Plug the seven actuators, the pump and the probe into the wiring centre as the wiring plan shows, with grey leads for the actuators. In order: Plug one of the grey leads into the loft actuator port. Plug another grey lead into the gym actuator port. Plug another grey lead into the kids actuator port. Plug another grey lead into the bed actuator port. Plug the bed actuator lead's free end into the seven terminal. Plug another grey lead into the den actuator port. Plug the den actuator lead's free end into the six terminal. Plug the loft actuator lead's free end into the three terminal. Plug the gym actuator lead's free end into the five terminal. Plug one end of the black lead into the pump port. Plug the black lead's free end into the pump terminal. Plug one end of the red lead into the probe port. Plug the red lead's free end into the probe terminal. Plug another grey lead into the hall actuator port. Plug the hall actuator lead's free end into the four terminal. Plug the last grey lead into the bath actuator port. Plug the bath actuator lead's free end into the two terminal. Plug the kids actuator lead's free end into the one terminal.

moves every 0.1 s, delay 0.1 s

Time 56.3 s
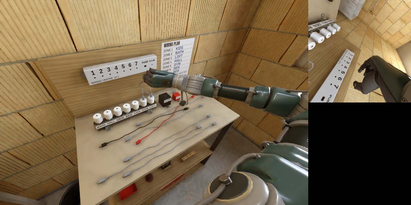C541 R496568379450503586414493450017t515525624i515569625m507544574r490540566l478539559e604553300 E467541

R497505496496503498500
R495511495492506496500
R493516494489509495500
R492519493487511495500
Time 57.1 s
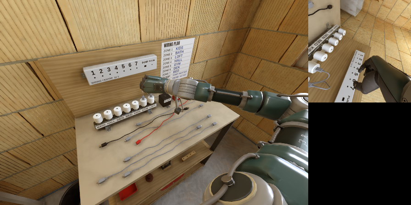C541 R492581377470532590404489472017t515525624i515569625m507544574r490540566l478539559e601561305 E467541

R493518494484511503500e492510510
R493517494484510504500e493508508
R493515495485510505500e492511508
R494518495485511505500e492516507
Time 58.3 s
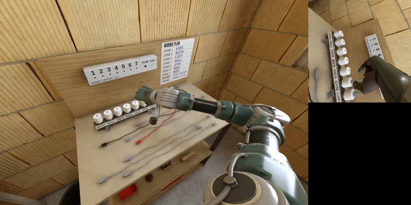C541 R486605372492582556412468535017t515525624i515569625m507544574r490540566l478539559e590578314 E467541

R495514496485509507500
R495514497485509508500
R496514498485509508500
R497514497485508508500
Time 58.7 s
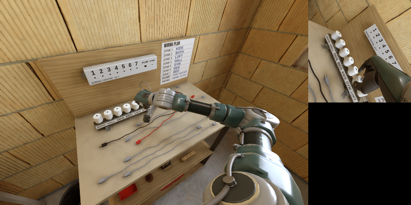C541 R484612370488592538421468553017t515525624i515569625m507544574r490540566l478539559e587583315 E467541

R497513497485507509500
R497513497485507509500
R497512498485507509500
R497512498485507510500
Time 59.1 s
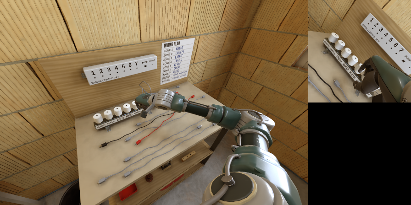C541 R482617369481596521430471566017t515525624i515569625m507544574r490540566l478539559e586585314 E467541

R498512498485507510500
R498512498485506510500
R498512498486506510500
R498512498486506511500
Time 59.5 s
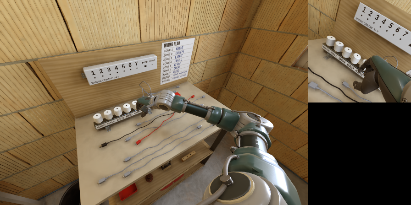C541 R481622368468595502441478578017t515525624i515569625m507544574r490540566l478539559e587587313 E467541

R498513498486506511500
R498516498486506510500
R497525499488505508500
R497533500492503506500
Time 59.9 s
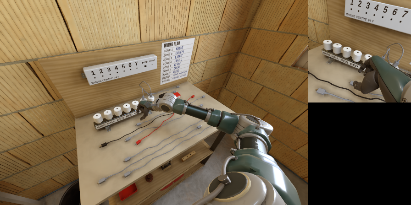C541 R480630368452587486452487587017t515525624i515569625m507544574r490540566l478539559e586591312 E467541

R498535501
R498529501499501501500
R499516500
hold
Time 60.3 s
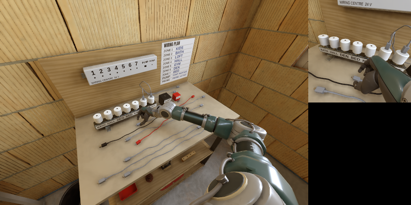C541 R479642368450585483453489588017t515525624i515569625m507544574r490540566l478539559e584596310 E467541

hold
R499499498
R499500499499500499500t500503500i500499500
R498506501495499498500t500505500i500496500
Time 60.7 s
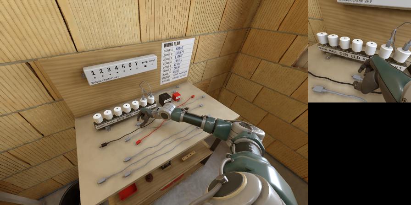C541 R479642368450585483453490588017t515525624i515569625m507544574r490540566l478539559e584596310 E467541

R497511502491498497500t500505500
R496511501493498497500t500505500i500496500
R498508500497499498500t500504500i500496500
Rt500504500i500496500
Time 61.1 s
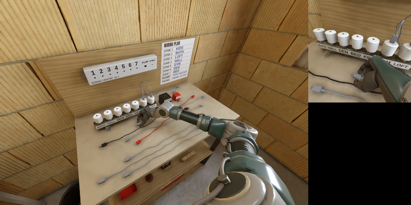C541 R478646369453585474451499587009t516531624i515565625m507544574r490540566l478539559e580598312 E467541

Rt499504500i500496500
R500502499500500500500t499504500i500496500
Rt499505500i501496500
Rt499506499i501496500
